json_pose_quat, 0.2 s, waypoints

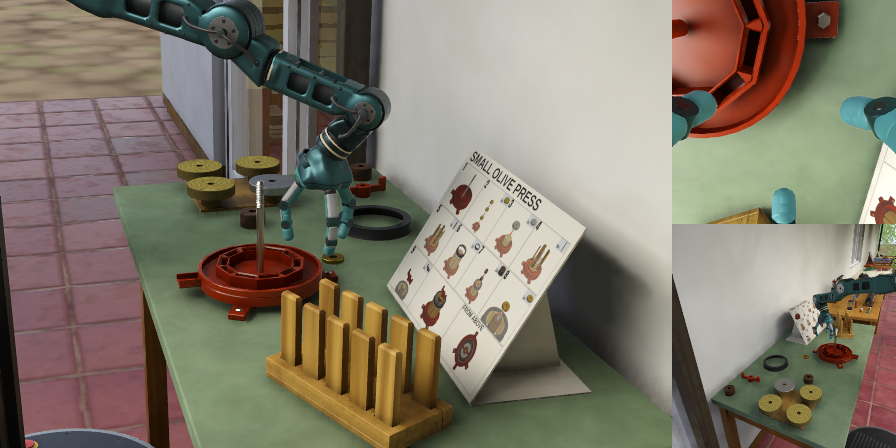R 530 -207 119, -2 -3 -100, 92 -39 -1, 90, tips 0 -58 155, 44 25 154, -44 25 154. Base. Camera 316 -1757 723, 14 93 -35, 99 -14 3
{"arm": {"position": [0.530, -0.207, 0.119], "rotation": [0.004, 0.832, 0.554, -0.016], "gripper": 0.090, "thumb": [0.000, -0.058, 0.155], "index": [0.044, 0.025, 0.154], "middle": [-0.044, 0.025, 0.154]}, "base": [0.000, 0.000, 0.000]}

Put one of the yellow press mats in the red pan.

{"arm": {"position": [0.540, -0.155, 0.105], "rotation": [-0.002, 0.862, 0.506, -0.024], "gripper": 0.128, "thumb": [0.000, -0.072, 0.152], "index": [0.063, 0.037, 0.152], "middle": [-0.063, 0.037, 0.152]}}
